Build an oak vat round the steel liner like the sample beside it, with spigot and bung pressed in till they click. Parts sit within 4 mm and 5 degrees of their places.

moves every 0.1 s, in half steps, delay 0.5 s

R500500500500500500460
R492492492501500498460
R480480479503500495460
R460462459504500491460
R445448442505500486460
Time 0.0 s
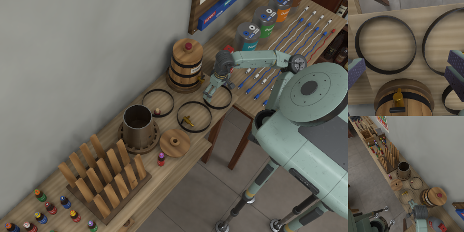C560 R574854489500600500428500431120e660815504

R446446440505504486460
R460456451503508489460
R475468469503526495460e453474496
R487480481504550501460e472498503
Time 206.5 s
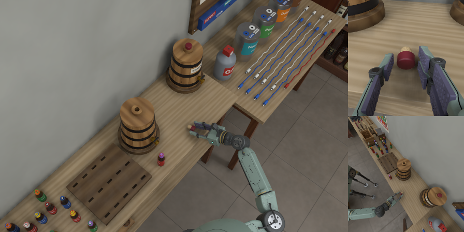C560 R550874447423543548553500585033e620856331

R500494500
R500480500
R500470500
R500466500
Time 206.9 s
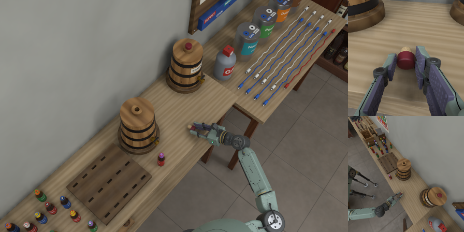C560 R550874447423543548553500585030e620856331

R500472500
hold
hold
hold
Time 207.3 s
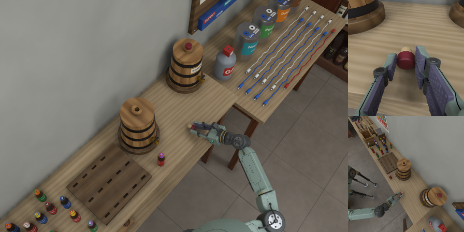C560 R550871447423543548553500585030e620854331

hold
R498480499499498498500
R491458498498490494500
R474432495492466479500
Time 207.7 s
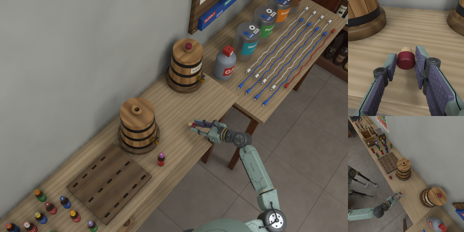C560 R550867447423543548553500585030e620852331

R455414487488440462500
R438406484488422449500
R428404480495412443500
R428410480505412441500
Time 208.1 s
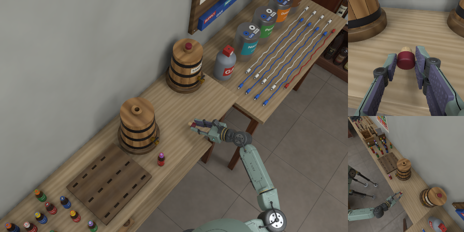C560 R549865447423543547552500585030e620851331

R428412480514410438500
R433420483523412440500e346394567
R430418486530410444500e354402542
R430422488538412450500
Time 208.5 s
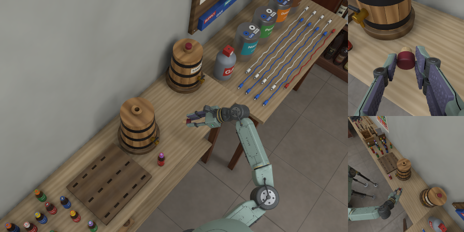C560 R540848444426567510511497599030e610833350

R428426488546412454500
R425428491552410463500
R417432491552410471500e470458481
R405438493555410481500e490478486
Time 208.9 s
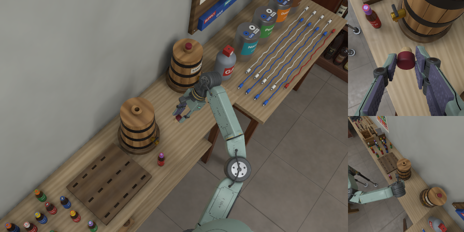C560 R524828440469594483441495581030e573805372

R395448493554412492500e503506503
R392464492546422500500e508520512
R401482494535436505500e502532522
R429502497518462505500e492536525
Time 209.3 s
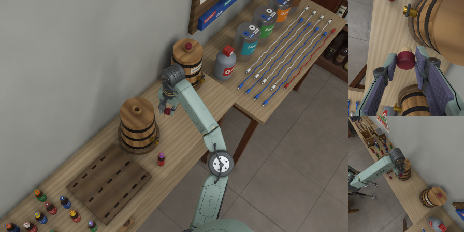C560 R511815438498600504407497536030e561794371

R458514497e489530522
R481512499
R494506500500500500500
hold
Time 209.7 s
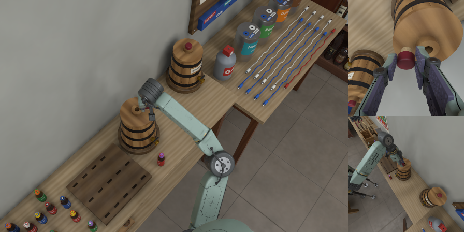C560 R487805437490592539404501472030e560795372

hold
hold
R500506500
R501510502
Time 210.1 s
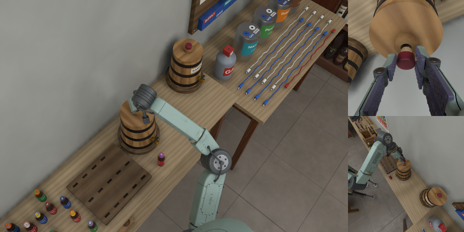C560 R481807436486590540406500466030e558799375

R501514502
R500514500
R500510500
hold
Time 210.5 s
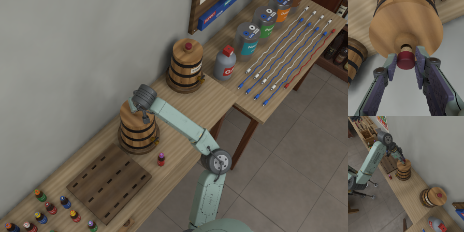C560 R482807436486590540406500466030e558799375

hold
hold
R500510500
R500520500
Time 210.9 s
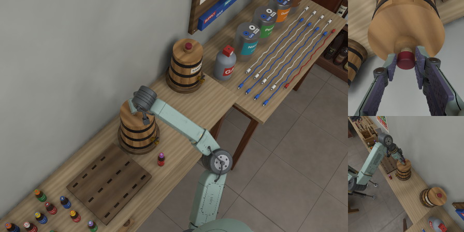C560 R482810436486590540406500466030e559800375

R500528500498500499500
R500528500494500500500
R501536502491500498500
R499544504489500497500
R499546504
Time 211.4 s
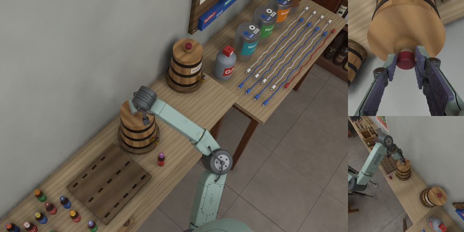C560 R482811436486590540406500466030e559801375

hold
hold
hold
R499526504493498496500
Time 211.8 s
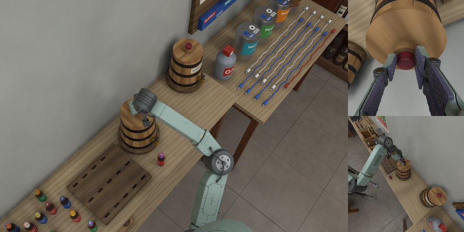C560 R482813436485590540406500466030e560802376

R501514504495498497500
R501504504499500498500
R501494502502500499500
R501492502
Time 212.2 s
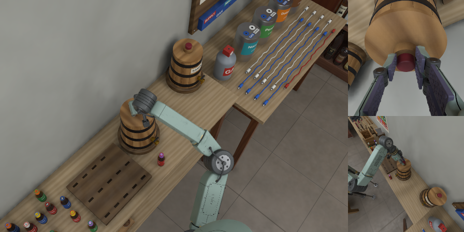C560 R482814436485591540406499466030e560802376

hold
hold
hold
R501502502
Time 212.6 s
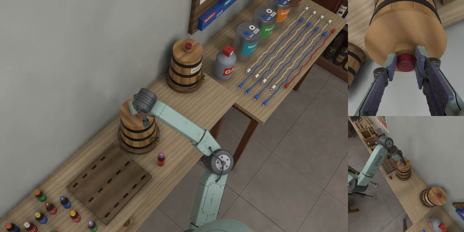C560 R482814436485591539406500466030e560802376

R501506502502500499518
hold
hold
hold
hold
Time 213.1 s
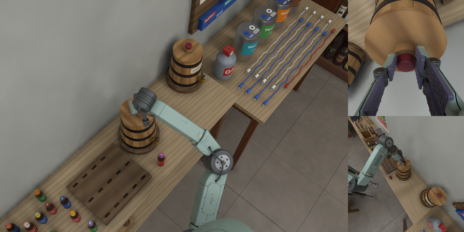C560 R482813436486591539406500466030e560802376

hold
hold
hold
R499484498
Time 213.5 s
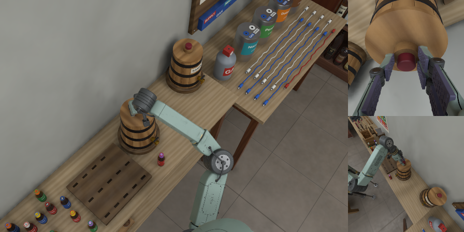C560 R482814437486591540406500466042e560802376

R501468496
R505462482
R515468463500500500512
R527472433
R538472409
R541474398
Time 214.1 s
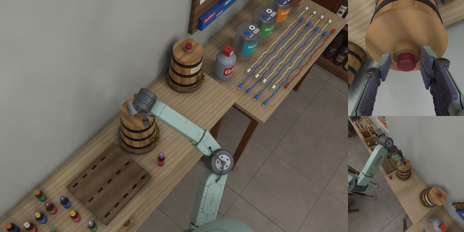C560 R482813437486591540406500466048e560801376

R539478400
R530484421
R521488447
R510496475
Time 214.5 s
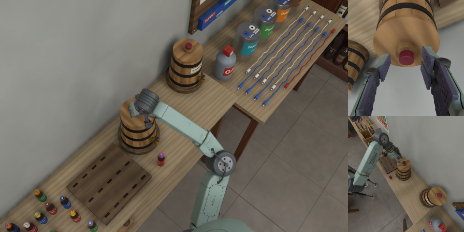C560 R485806429486591540406500466053e563798372

R504500491
hold
hold
hold
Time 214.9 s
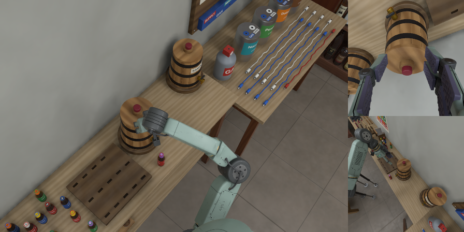C560 R492801410486590541406500466060e574795366

hold
hold
hold
hold
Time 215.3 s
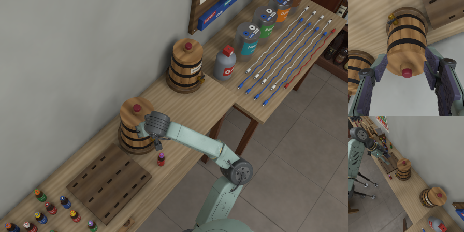C560 R494800406486591540406500466060e575795365

hold
hold
hold
hold
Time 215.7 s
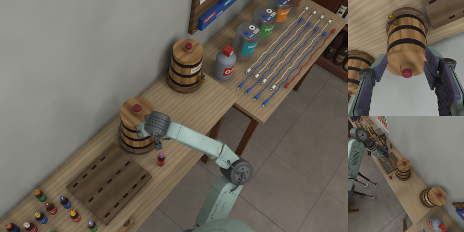C560 R494800406486591540406500466060e575795365

hold
hold
hold
hold
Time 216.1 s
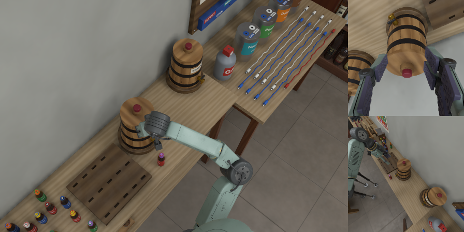C560 R494800406486591540406500466060e575795365

done
